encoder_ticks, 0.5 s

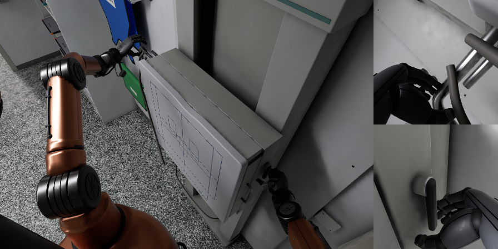R joints 36 67 41 99 -20 -4 2, 567 -28 1288, -5 75 -66, 100 6 0, 38, tips 12 14 105, 18 64 105, 3 65 106, -10 64 102. L joints 62 46 0 66 111 62 -139, 505 680 1457, 84 10 -54, -53 -7 -84, 34, tips 13 -16 104, 18 -63 105, 3 -63 105, -11 -63 102. Torso joints 534. Camera 128 -193 2081, 35 51 -78, 81 -59 -2
2463,2806,2516,3178,1817,2002,2066,38,12,14,105,18,64,105,3,65,106,-10,64,102,2752,2575,2052,2796,3306,2758,466,34,13,-16,104,18,-63,105,3,-63,105,-11,-63,102,534

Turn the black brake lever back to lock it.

2457,2806,2517,3167,1820,2011,2068,29,12,18,105,18,59,105,3,59,105,-11,60,102,2752,2576,2052,2794,3306,2757,467,34,12,-16,104,18,-63,105,3,-64,105,-10,-63,102,534
